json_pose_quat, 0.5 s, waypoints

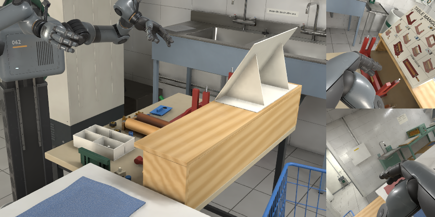R 533 42 488, 50 80 -33, 86 -48 14, 96, tips 17 -13 122, 29 106 124, 6 107 125, -18 107 121. L 386 473 408, 83 -6 -56, 12 -95 29, 96, tips 17 13 122, 29 -106 124, 6 -107 125, -13 -40 68. Base. Camera 1942 -502 837, -78 50 -38, 53 85 2
{"right": {"position": [0.533, 0.042, 0.488], "rotation": [0.241, -0.684, -0.446, -0.524], "gripper": 0.096, "thumb": [0.017, -0.013, 0.122], "index": [0.029, 0.106, 0.124], "middle": [0.006, 0.107, 0.125], "ring": [-0.018, 0.107, 0.121]}, "left": {"position": [0.386, 0.473, 0.408], "rotation": [0.100, 0.874, 0.124, 0.460], "gripper": 0.096, "thumb": [0.017, 0.013, 0.122], "index": [0.029, -0.106, 0.124], "middle": [0.006, -0.107, 0.125], "ring": [-0.013, -0.040, 0.068]}, "base": [0.000, 0.000, 0.000]}

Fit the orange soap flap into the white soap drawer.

{"left": {"position": [0.408, 0.463, 0.378], "rotation": [0.111, 0.887, 0.063, 0.443], "gripper": 0.088, "thumb": [0.017, 0.004, 0.124], "index": [0.028, -0.097, 0.125], "middle": [0.006, -0.097, 0.125], "ring": [-0.013, -0.040, 0.067]}}
